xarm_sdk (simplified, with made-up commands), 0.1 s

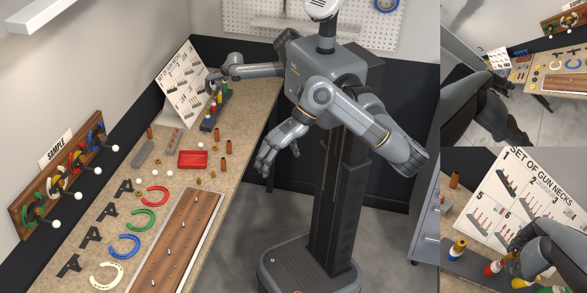R 205 -625 1003, 1 -6 -100, 61 -79 6, 10, tips 17 32 123, 25 61 125, 6 57 125, -14 43 56. L 472 381 1430, 0 0 -100, -100 0 0, 96, tips 17 13 122, 29 -106 123, 6 -107 125, -18 -107 121. Base. Camera 1051 1259 2318, -33 -71 -63, -90 44 -3
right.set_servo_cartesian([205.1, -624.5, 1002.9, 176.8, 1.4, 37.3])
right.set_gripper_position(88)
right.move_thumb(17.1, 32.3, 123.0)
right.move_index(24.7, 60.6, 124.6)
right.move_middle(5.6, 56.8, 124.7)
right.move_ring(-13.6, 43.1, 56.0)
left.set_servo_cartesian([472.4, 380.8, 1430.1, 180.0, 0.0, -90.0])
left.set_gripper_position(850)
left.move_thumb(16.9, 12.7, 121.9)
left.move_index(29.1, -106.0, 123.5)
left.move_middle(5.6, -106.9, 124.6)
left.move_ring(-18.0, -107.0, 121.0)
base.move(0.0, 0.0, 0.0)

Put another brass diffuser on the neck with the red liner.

right.set_servo_cartesian([205.2, -624.5, 1000.9, 176.6, 0.9, 37.3])
right.set_gripper_position(0)
right.move_thumb(18.3, 46.2, 118.7)
right.move_index(23.8, 52.4, 121.9)
right.move_middle(5.6, 50.5, 121.6)
right.move_ring(-13.4, 42.7, 56.4)
left.set_servo_cartesian([472.3, 380.5, 1430.2, 180.0, 0.0, -90.0])
